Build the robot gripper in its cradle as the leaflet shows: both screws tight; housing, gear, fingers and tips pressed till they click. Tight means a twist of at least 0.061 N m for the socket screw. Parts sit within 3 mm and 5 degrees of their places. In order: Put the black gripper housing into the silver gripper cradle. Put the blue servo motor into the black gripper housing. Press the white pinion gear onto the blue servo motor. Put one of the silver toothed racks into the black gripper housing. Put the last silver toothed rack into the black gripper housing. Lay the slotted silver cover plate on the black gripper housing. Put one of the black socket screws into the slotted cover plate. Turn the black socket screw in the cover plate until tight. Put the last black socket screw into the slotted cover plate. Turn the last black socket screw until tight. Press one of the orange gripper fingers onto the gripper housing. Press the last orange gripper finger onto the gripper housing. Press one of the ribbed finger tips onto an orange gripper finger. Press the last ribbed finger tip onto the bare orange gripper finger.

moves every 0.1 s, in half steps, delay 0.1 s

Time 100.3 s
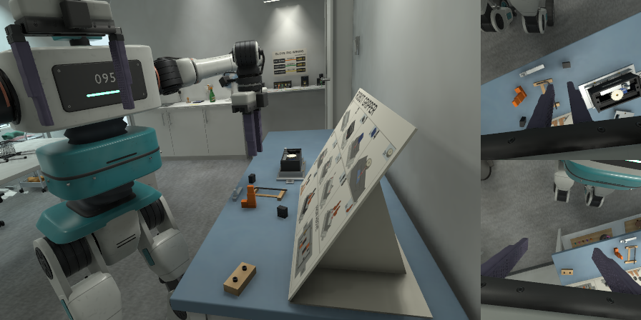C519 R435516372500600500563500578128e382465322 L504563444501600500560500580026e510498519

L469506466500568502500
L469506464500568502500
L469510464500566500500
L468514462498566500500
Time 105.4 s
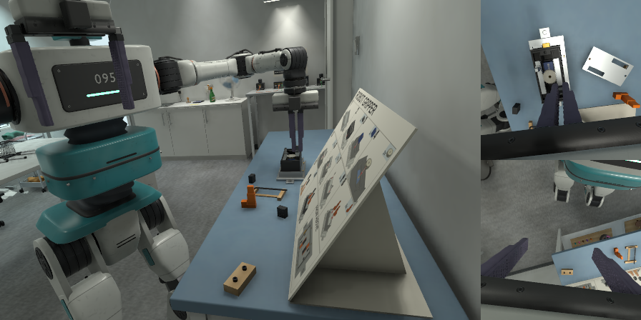C519 R435516372500600500563500578128e381466322 L538570462500600500597500476008e503504529

L500500500
L500502500
L500504500
L498506500
L498508500
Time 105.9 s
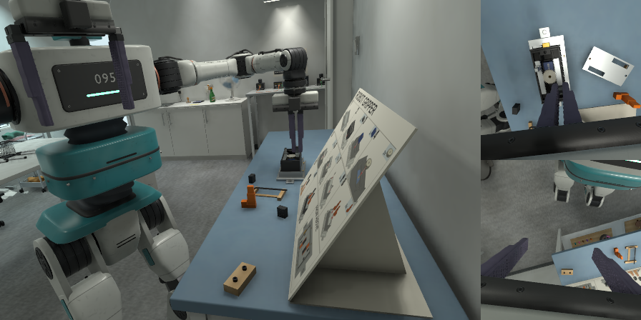C519 R435516372500600500563500578128e381466322 L538570462500600499597500476008e503504529

L500508500
L500506500
L500504500
L502504500
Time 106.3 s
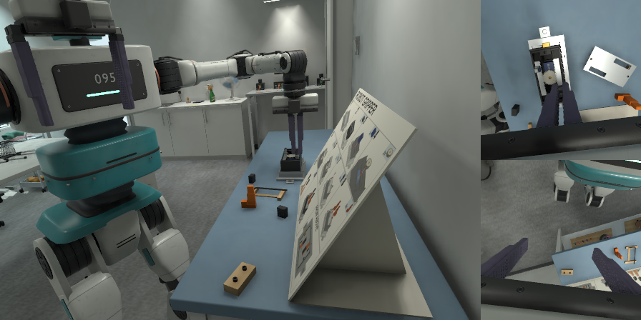C519 R435516372500600500563500578128e381466322 L538572462500600499597500476008e503504529

hold
L502500500
L502500500
L504500499502500500500
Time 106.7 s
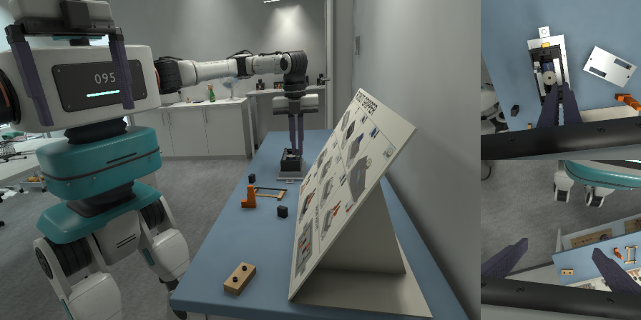C519 R435516372500600500563500578128e381466322 L538572462500600500597500476008e503504529

hold
L502504500
L502508500
hold
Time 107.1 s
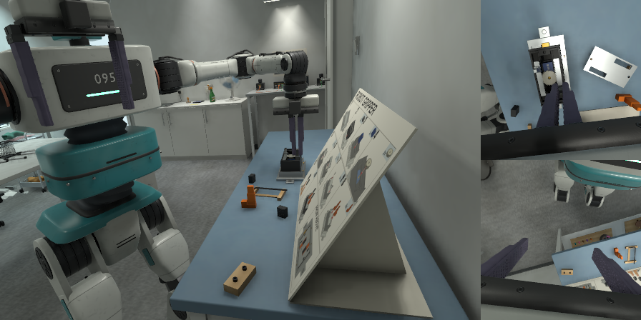C519 R435516372500600500563500578128e381466322 L538573462500600500597500476008e504504528

hold
hold
L500504502
L500506502
L500508500
